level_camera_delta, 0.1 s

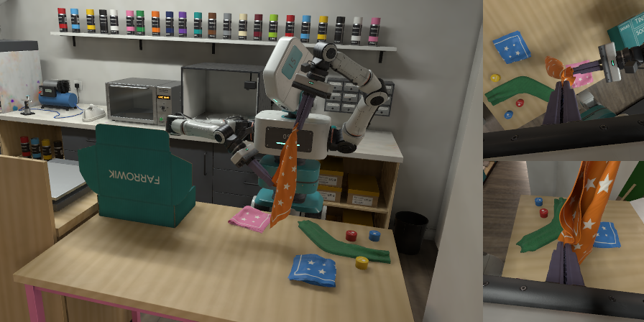R 132 534 1365, 72 61 -33, -41 -1 -91, 2. L 210 302 1321, -26 97 0, -81 -22 54, 2. Base. Camera 747, 1 32 95, 100 -4 0

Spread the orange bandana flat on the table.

R478490504504497509498 L502503499506485502498 B500500500
